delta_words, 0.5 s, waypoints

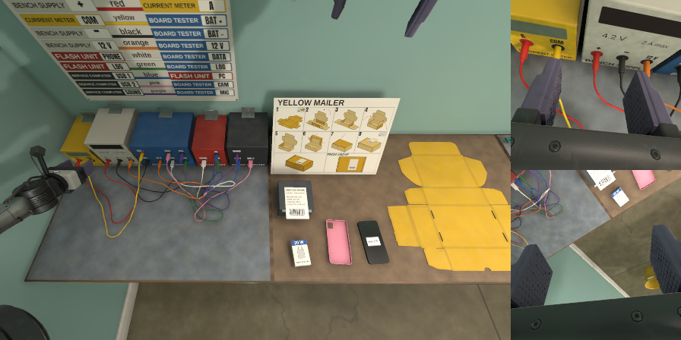R 172 180 355, 0 100 0, 90 0 -43, 94. L -588 669 381, 0 53 85, 100 1 0, 60. Base. Camera 823, 0 88 48, 100 0 0

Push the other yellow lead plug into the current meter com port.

R right 0 tipaway 0 L right 103 up 37 near 28 tipaway 0 B500500500
